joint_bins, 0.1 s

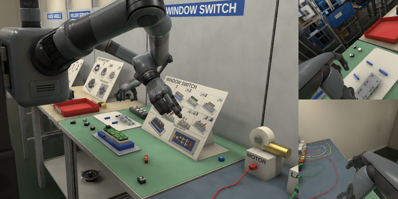R joints 115 84 -125 126 -105 106 24, 397 -377 245, 44 -46 -77, -71 -70 1, 45, tips 17 4 124, 27 88 125, 6 44 75, -13 40 66. L joints 88 40 -111 57 -61 101 13, 537 201 122, 1 11 -99, 97 -25 -2, 28, tips 17 -16 108, 27 -77 109, 6 -44 75, -13 -40 67. Torso joints 733. Base. Camera -178 -1046 521, 55 79 -26, 82 -57 2

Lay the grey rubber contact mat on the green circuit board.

128 128 128 128 128 128 128 120 128 128 128 128 128 128 128 128 128 128 128 128 119 128 131 121 135 122 134 75 128 128 128 128 128 128 128 128 128 128 128 128 128 128 128 128
